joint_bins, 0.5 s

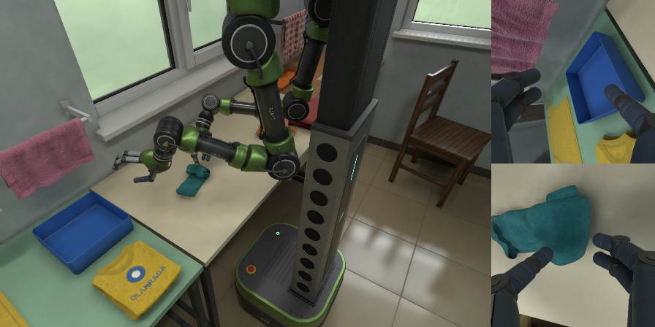R joints -33 4 94 48 -76 112, 406 115 220, -3 20 -98, 15 -97 -20, 44, tips 0 -31 146, 12 30 147, -12 30 147. L joints 38 -21 136 10 -92 1, 415 435 376, 78 45 -44, -29 -37 -88, 70, tips 0 44 146, 12 -44 147, -12 -43 147. Torso joints 658. Base. Camera -327 809 979, 46 -63 -62, -82 -57 -3

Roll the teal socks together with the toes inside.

130 127 128 129 128 126 89 128 128 128 128 128 128 128 128 128 131 128 129 128 127 129 142 128 128 128 128 128 128 128 128 128 128 128 128 128
